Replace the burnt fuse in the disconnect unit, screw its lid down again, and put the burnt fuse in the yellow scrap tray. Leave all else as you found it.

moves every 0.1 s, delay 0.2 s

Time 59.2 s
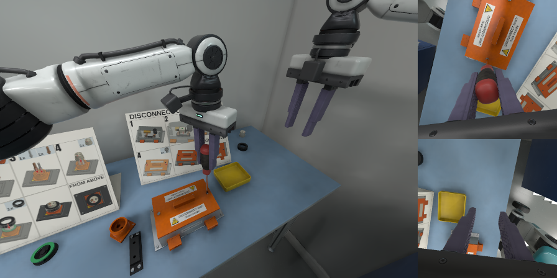C535 R558549328501600500543500410042e605500272 L496572318500600501415500552029e430518285

L500503500500442500500e500494498
L500503500500441500500
L501503500500441500500e501493497
L501503500500442499500
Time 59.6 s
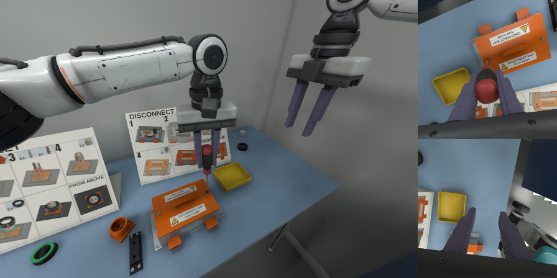C535 R558550328501600500543500410042e605500272 L496572318500600501405500468029e430515283

L501503500500442499500e500492497
L501503501500441499500
L501503501500441499500e502490496
L501503501500441500500
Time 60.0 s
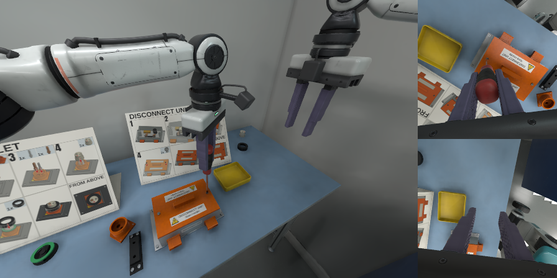C535 R558549328501600500543500410042e605500272 L496572318499600500466500406029e430511282

L501503500500441500500
L501503500500442499500e501489495
L500503501500442499500
L501503501500441500500
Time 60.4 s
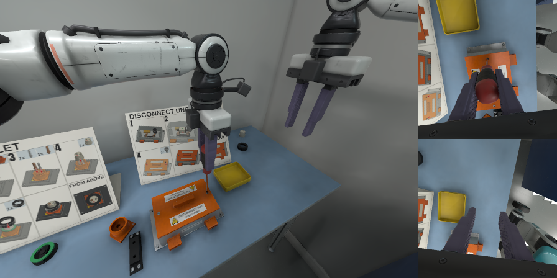C535 R558549328501600500543500410042e605500272 L496572318499600500553500415029e432507281

L501503501500441500500e503489494
L500503500501441500500
L500503500501441500500e503488493
L500503501500442500500
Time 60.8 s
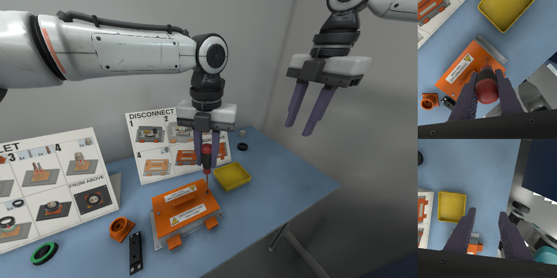C535 R558549328501600500543500410042e605500272 L496572318500600499599500488029e433502278

L500503501500442500500e506487492
L500502500500445500500
L500499500501466500500
L500496500501492500500
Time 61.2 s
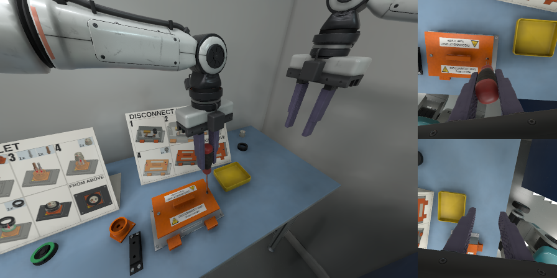C535 R558549328501600500543500410042e605500272 L496572318500600500572500569029e435497275

L500496500500523500500e499502501
L500498500500547500500e497509506
L500500501500556500500
L500500500500557500500e495513509
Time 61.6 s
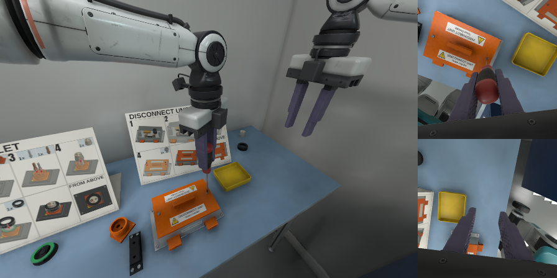C535 R558550328501600500543500410042e605500272 L496571318500600500562500579029e435495274

L500500500500558501500
L500500500500558501500e497511506
L500500500500558500500
L500500500500558500500e496510505
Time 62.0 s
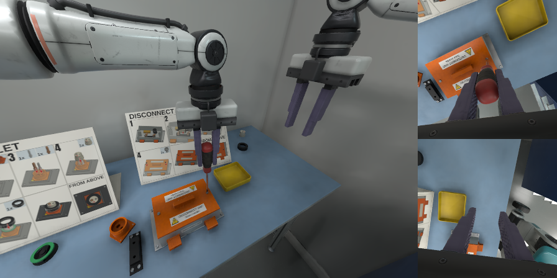C535 R558549328501600500543500410042e605500272 L496571318500600500600500503029e433501277

L500500500500558500500
L500499500500558500500e498509504
L500500501500558500500
L500500500501558500500
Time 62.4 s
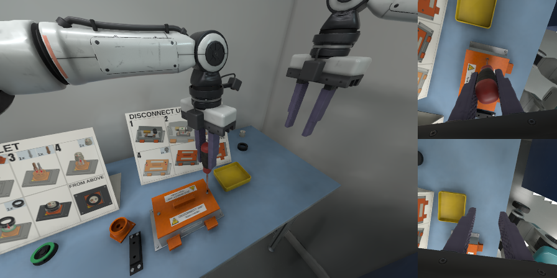C535 R558549328501600500543500410042e605500272 L496571318500600500565500424029e431506280

L500500500501558500500e498507503
L500500500500558501500
L500500500500558501500
L500500500500558500500e498508503
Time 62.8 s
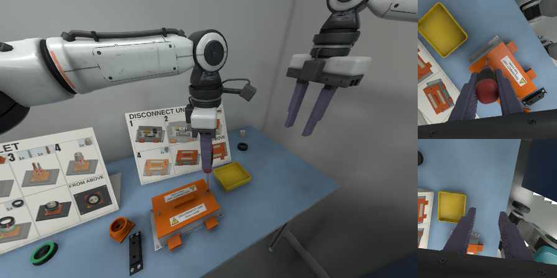C535 R558549328501600500543500410042e605500272 L496571318500600500481500402029e430510282

L500500500500558500500
L500500500500558500500e499506502
L500500500500558500500
L500499500500558500500
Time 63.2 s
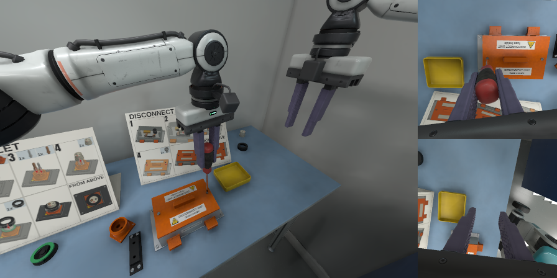C535 R558549328501600500543500410042e605500272 L496571318499600501412500453029e430515283

L500500499500558500500e499506502
L500501500500554500500
L500504500500533500500
L500506500500507500500
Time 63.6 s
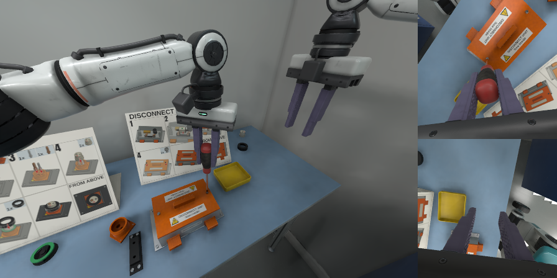C535 R558549328501600500543500410042e605500272 L496571318500600501408500539029e430518284

L500504500500477500500e499497499
L500504500500453500500e500494498
L500503500500443500500e500494498
L500503500500441500500
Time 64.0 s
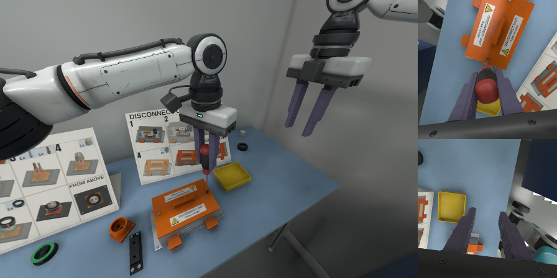C535 R558550328501600500543500410042e605500272 L496572318500600501414500552029e430519285

L500503500500441499500e499494498
L500503500500441499500
L501503501499441500500e501493497
L501503501499441500500
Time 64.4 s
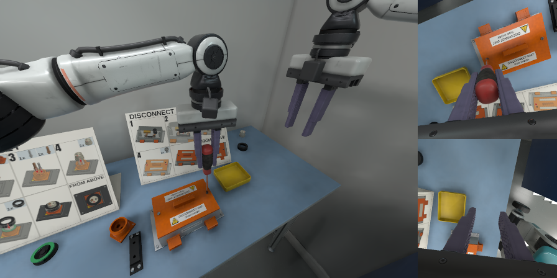C535 R558549328501600500543500410042e605500272 L496572318500600501406500467029e430515284

L501503500500441500500e501492497
L501503500501441500500
L501503500500442499500e500491496
L501503501500442499500
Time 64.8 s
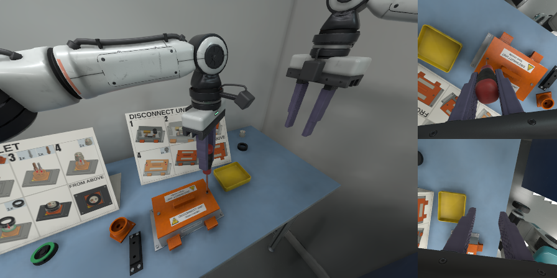C535 R558549328501600500543500410042e605500272 L496572318499600500467500406029e431512282

L501503501500441499500
L501503500500441500500e501490495
L501503501500441500500
L501503501500441500500e502489494
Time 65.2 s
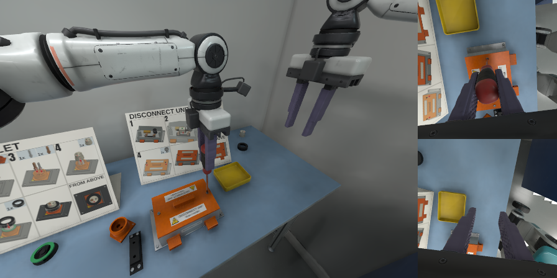C535 R558549328501600500543500410042e605500272 L496572318499600500552500415029e431508281

L500503501500441499500
L500503500501441499500e502489495
L501503500501441500500
L501503501500441500500e505487492
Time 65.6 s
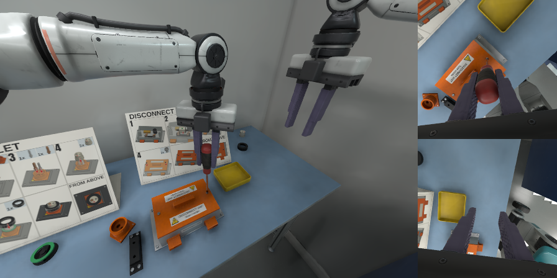C535 R558549328501600500543500410042e605500272 L496572318500600499599500487029e432503279

L500503501500441500500
L500503501500445500500
L500503500500466500500e504492495
L500503500501488500500
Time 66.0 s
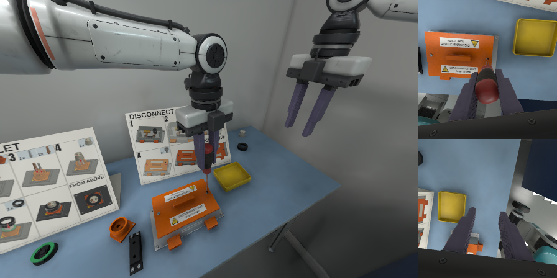C535 R558549328501600500543500410042e605500272 L496572318500600500572500570029e435498275

hold
L500503501500499500500
hold
hold
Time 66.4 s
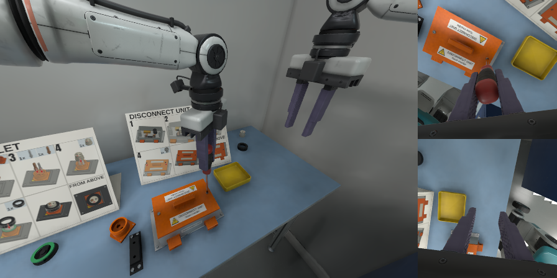C535 R558550328501600500543500410042e605500272 L496572318500600500548500588029e436496274

L500499500
L500496500500504500500
L500496500500525500500
L500498500500547500500e495510506
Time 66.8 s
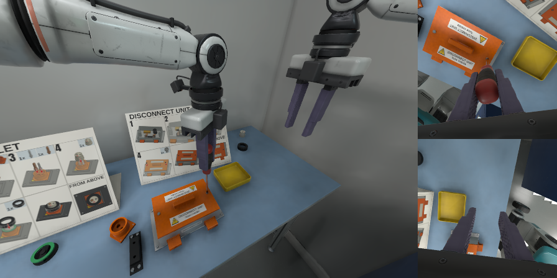C535 R558550328501600500543500410042e605500272 L496572318500600500547500588029e436496274

L499500500500556500500
L500500501500557500500e495512507
L500500500500558500500
L500500500500558501500e497511506
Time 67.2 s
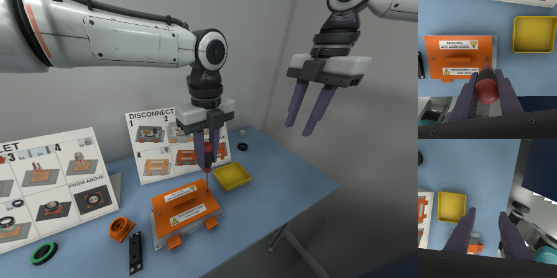C535 R558549328501600500543500410042e605500272 L496571318500600500589500546029e433499276

L500500500500558501500
L500500500500558500500e498510505
L500500500500558500500
L500500500500558500500e498509504
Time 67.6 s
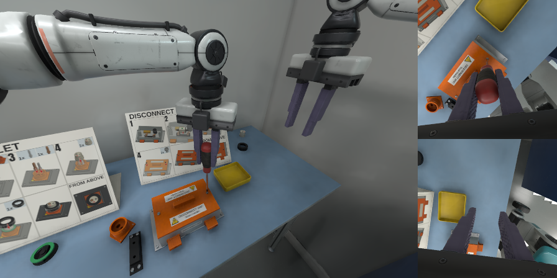C535 R558549328501600500543500410042e605500272 L496571318500600500591500460029e432505279

L500500500500558500500
L500500500500558500500
L499500500501558501500e499507503
L500500500501558500500
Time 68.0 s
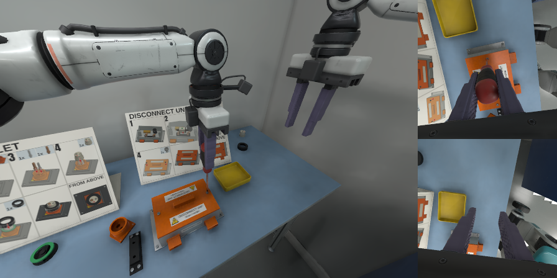C535 R558549328501600500543500410042e605500272 L496571318500600500526500403029e431509281

L501499500500558500500e499507503
L500500500500558500500
L500500500500558500500e498507502
L500500500500558500500
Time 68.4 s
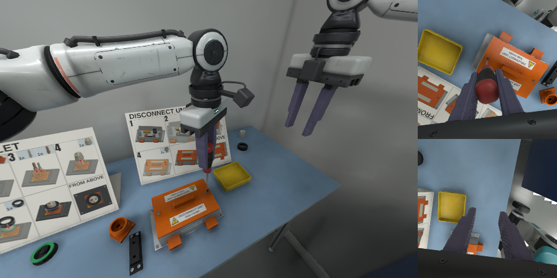C535 R558549328501600500543500410042e605500272 L496571318500600500441500419029e430513283

L500500500500558500500
L500500500501558500500e500507503
L500500500501558500500
L500500500500554500500e500504501
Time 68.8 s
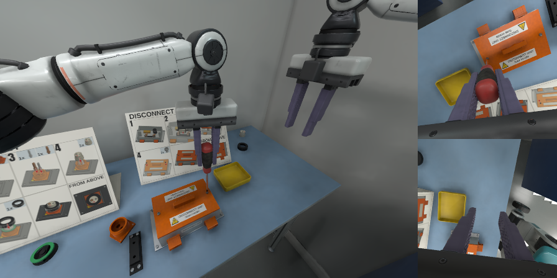C535 R558549328501600500543500410042e605500272 L496571318500600500400500495029e430517284

L500504500500534500500
L501506500500508500500
L500504500500477500500
L500504500500453500500e500496499
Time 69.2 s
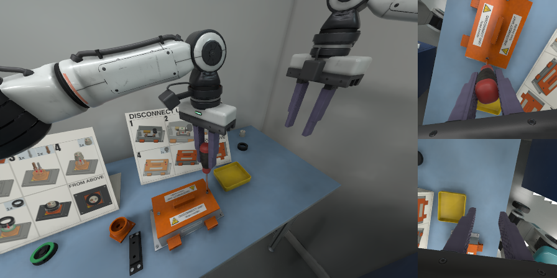C535 R558549328501600500543500410042e605500272 L496571318500600501423500564029e430519285

L500503500499443500500e500493498
L500503500499441500500
L501503500500441500500
L501503500500441500500e500493497
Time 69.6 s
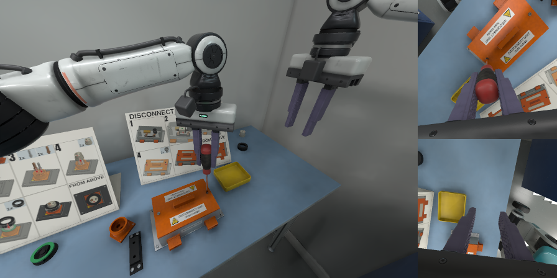C535 R558549328501600500543500410042e605500272 L496572318500600501401500512029e430517284

L500503500500440499500
L500503500500440499500e500492497
L501503500500441500500
L501503500500441500500e502492497
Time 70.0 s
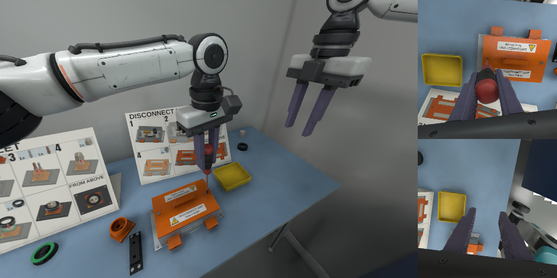C535 R558549328501600500543500410042e605500272 L496572318499600501429500430029e430514283

L501503500500441499500
L501503501500441499500e501492497
L501503501500441499500
L501503501500441500500e501490495
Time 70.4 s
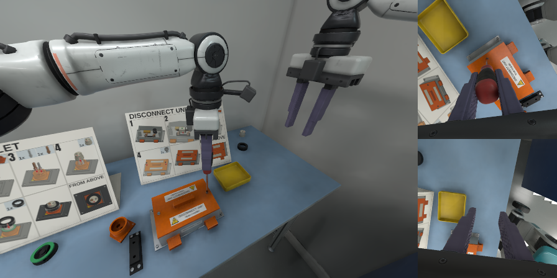C535 R558549328501600500543500410042e605500272 L496572318499600500510500401029e431511282

L501503501500441500500
L501503501500441499500e501490495
L500503500501441499500
L500503500501441500500
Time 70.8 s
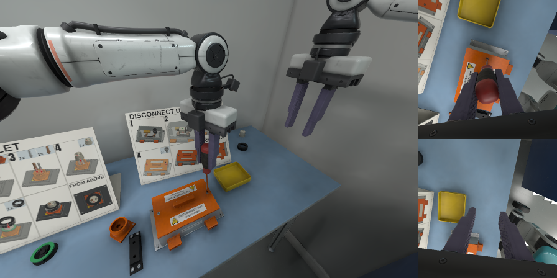C535 R558549328501600500543500410042e605500272 L496572318499600499584500446029e432506280

L501503501500440500500e504488494
L500503501500440500500
L500503501500441500500e505487492
L500502501500445500500
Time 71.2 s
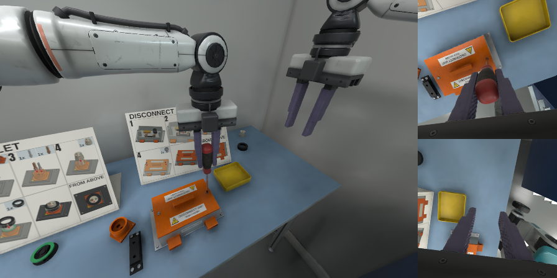C535 R558549328501600500543500410042e605500272 L496572318500600499595500532029e433501277

L500499500500466500500
L500496500501492500500
L500496500501522500500
L500498500500546500500e496508505
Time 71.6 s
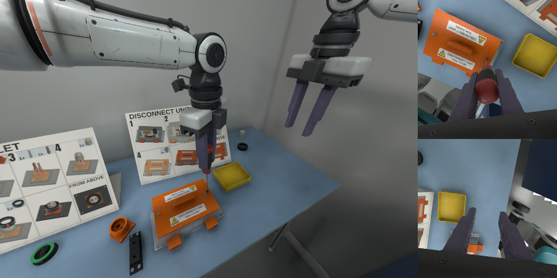C535 R558550328501600500543500410042e605500272 L496572318500600500550500587029e435497275

L500500500499556500500
L500500500500558500500e497511507
L500500500500558500500
L500499500500558500500
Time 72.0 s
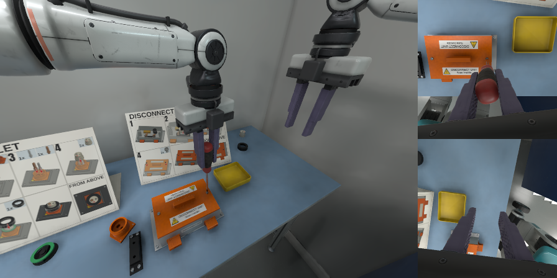C535 R558549328501600500543500410042e605500272 L496571318500600499589500546029e433500277

L499500500500558501500e498510505
L499500500501558501500
L501500500501558500500e498509504
L500500500500558500500
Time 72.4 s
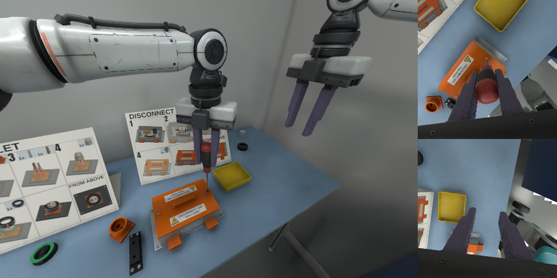C535 R558549328501600500543500410042e605500272 L496571318500600499591500460029e432505279

L500500501500558500500e499509504
L500500500500558500500
L500500500500558500500e499508504
L500500500500558501500
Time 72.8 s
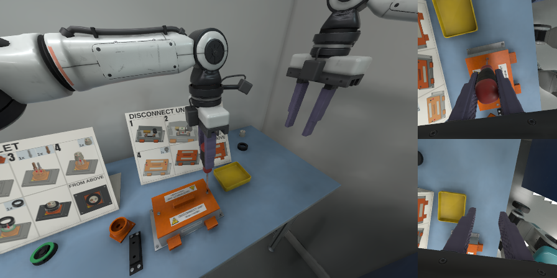C535 R558549328501600500543500410042e605500272 L496570318500600500526500403029e431509281

L500500500501558500500e499507503
L500500500500558500500
L500500500500558500500e499507502
L501500500500558500500
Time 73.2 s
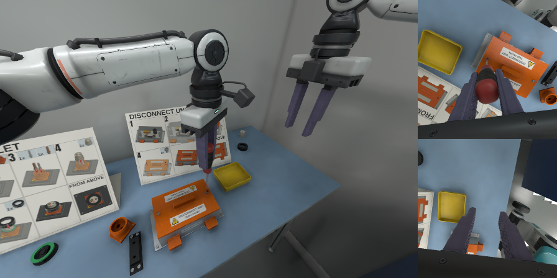C535 R558550328501600500543500410042e605500272 L496571318499600501441500419029e430513283

L500499500501558500500
L500500500500558500500e499506502
L500500500500558500500
L500500499500554500500
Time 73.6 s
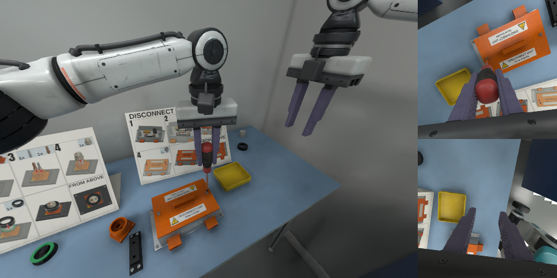C535 R558549328501600500543500410042e605500272 L496570318500600501400500496029e430517284

L500500500500534500500
hold
hold
L500500500500500500500
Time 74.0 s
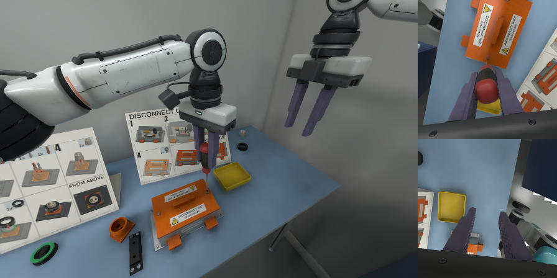C535 R558549328501600500543500410042e605500272 L496571318500600501423500564029e430520285

hold
L500501500
L500503500e499498499
L500506500500496500500
L500504500500476500500
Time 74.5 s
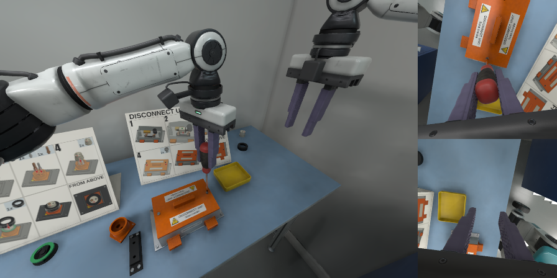C535 R558549328501600500543500410042e605500272 L496571318500600501424500565029e430520285

L500504500500453500500
L500503500500443500500e500493498
L500503500500442500500
L500503500500442500500
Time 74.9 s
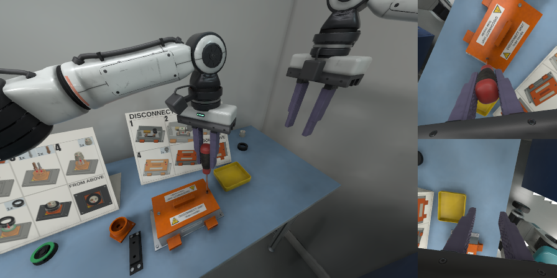C535 R558549328501600500543500410042e605500272 L496572318500600501406500533029e430519285

L501503500499441500500e501493498
L501503500499441500500
L501503500500442500500
L501503500500442499500e500492497
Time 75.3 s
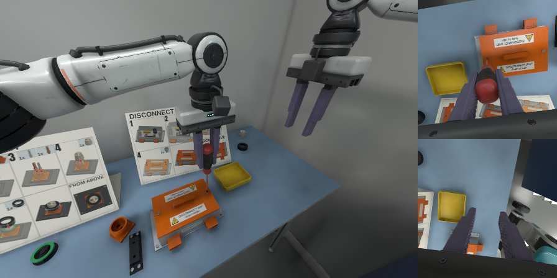C535 R558549328501600500543500410042e605500272 L496572318499600501415500447029e430516284

L501503500500441499500
L501503500500441499500
L501503500500441500500e501492496
L501503501500441499500
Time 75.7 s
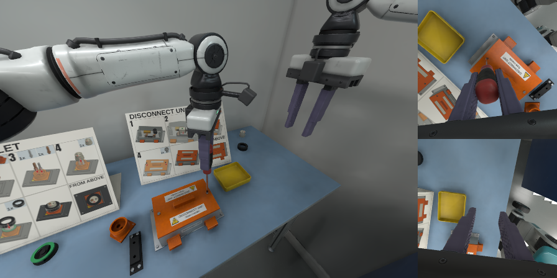C535 R558550328501600500543500410042e605500272 L496572318499600500488500401029e431512283

L501503501500441499500e501490496
L501503501500441499500
L501503501500442500500
L501503501500442500500e502490495
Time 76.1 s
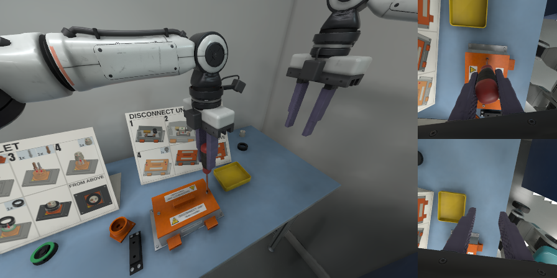C535 R558549328501600500543500410042e605500272 L496571318499600499570500429029e431508281

L500503501501441500500
L500503500501441500500e502488493
L500503501500441500500
L500503501500441500500e504487493
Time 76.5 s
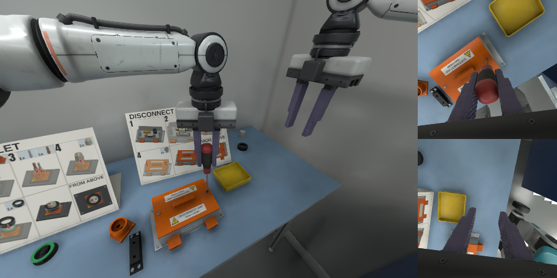C535 R558549328501600500543500410042e605500272 L496572318500600499600500510029e432504279

L500502500501446500500
L500499500501467500500
L500496501500492500500
L500496501500522500500
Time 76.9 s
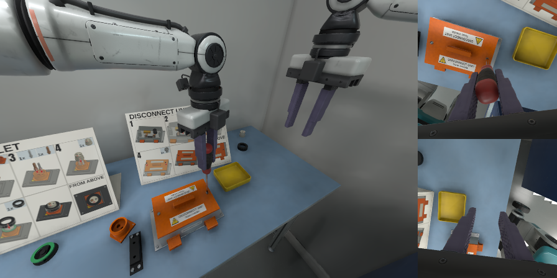C535 R558550328501600500543500410042e605500272 L496572318501600500557500582029e434498276

L501498500500547500500e498508505
L500500499500556501500
L500500500500558501500
L500500500500558500500e497511506
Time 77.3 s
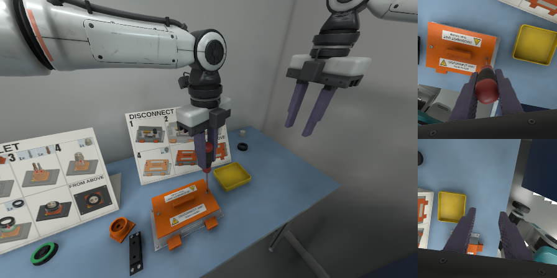C535 R558550328501600500543500410042e605500272 L496571318501600500577500564029e433500276

L500500500500558500500
L500500500500558500500e497510504
L499500500500558500500
L499500500500558500500e498509504
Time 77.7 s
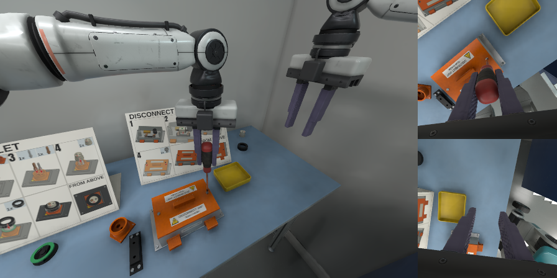C535 R558550328501600500543500410042e605500272 L496571318500600500598500481029e432505279

L500500500500558500500
L500499500501558500500
L500499501501558500500e499507503
L500500500500558501500
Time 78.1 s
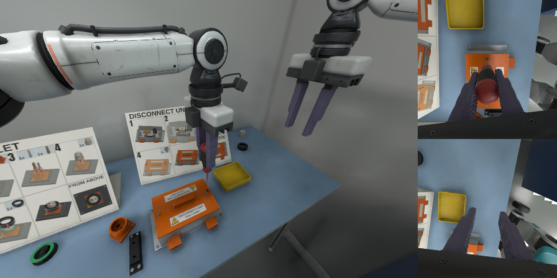C535 R558549328501600500543500410042e605500272 L496570318500600499546500411029e431509281

L501500500500558501500e501507503
L501500500500558500500
L500500500500558500500e498507502
L499501500500558500500
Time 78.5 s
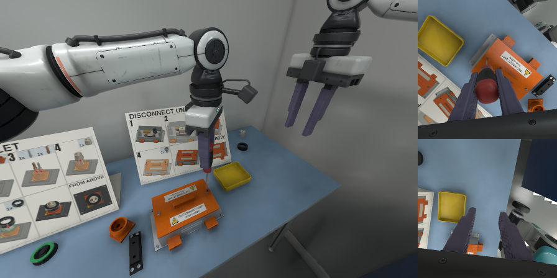C535 R558549328501600500543500410042e605500272 L496570318499600500460500408029e431513283

L500500500500558500500
L500500500500558500500e499506502
L500500500500558500500
L500500500500558500500e499505501
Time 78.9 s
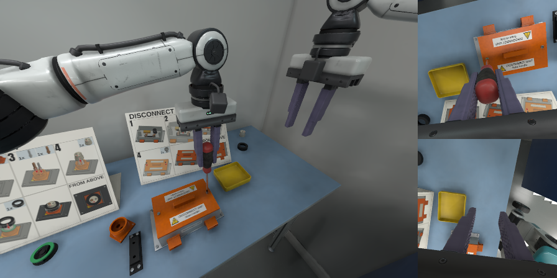C535 R558549328501600500543500410042e605500272 L496570318500600500403500474029e430517284

L501500500500554500500
L500503500500533500500
L500506500500507500500
L500504500500478500500
